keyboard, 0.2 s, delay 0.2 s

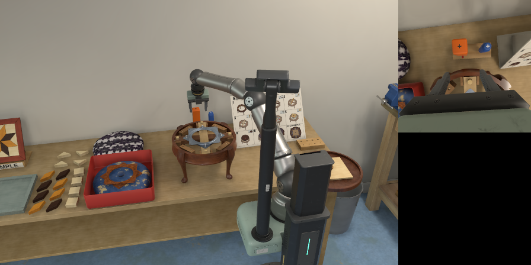R -48 961 1759, -3 96 27, 99 0 11, 70. Base. Camera 1224, -2 53 85, 100 5 0

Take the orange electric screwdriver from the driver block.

> a2 f8 w11 i1
